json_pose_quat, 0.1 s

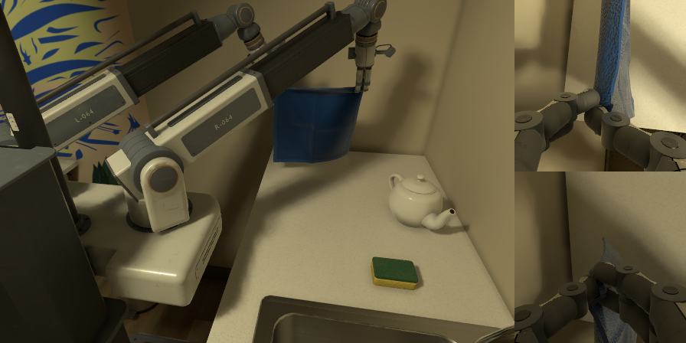R 571 -639 330, 31 -6 -95, -95 -4 -31, 0, tips 0 -8 146, 12 3 146, -12 5 148. L 573 -375 331, 26 -42 -87, -96 -3 -28, 0, tips 0 -3 141, 12 -9 148, -12 -29 147. Camera -500 -517 622, 85 17 -50, 19 -98 -2
{"right": {"position": [0.571, -0.639, 0.330], "rotation": [0.089, -0.707, 0.688, -0.134], "gripper": 0.000, "thumb": [0.000, -0.008, 0.146], "index": [0.012, 0.003, 0.146], "middle": [-0.012, 0.005, 0.148]}, "left": {"position": [0.573, -0.375, 0.331], "rotation": [0.055, 0.673, -0.693, 0.253], "gripper": 0.000, "thumb": [0.000, -0.003, 0.141], "index": [0.012, -0.009, 0.148], "middle": [-0.012, -0.029, 0.147]}}

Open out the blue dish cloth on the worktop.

{"right": {"rotation": [0.090, -0.707, 0.689, -0.134], "thumb": [0.000, 0.018, 0.131], "index": [0.012, -0.015, 0.136], "middle": [-0.012, -0.017, 0.136]}, "left": {"thumb": [0.000, -0.018, 0.131], "index": [0.012, 0.014, 0.136], "middle": [-0.012, -0.029, 0.146]}}
